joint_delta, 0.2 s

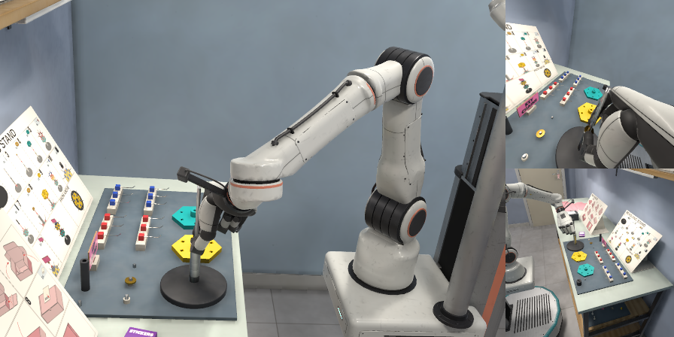R joints -38 8 106 -74 103 118, 533 138 122, 34 -9 -94, -9 -99 7, 6, tips 24 46 154, 25 83 157, 9 64 91, -14 60 82, -31 59 74. Torso joints 334. Base. Camera 543 1111 721, -11 -91 -40, -99 8 9

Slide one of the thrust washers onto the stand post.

R501504507507488511494t501502499i500496498r500500500l500500500 B500500500
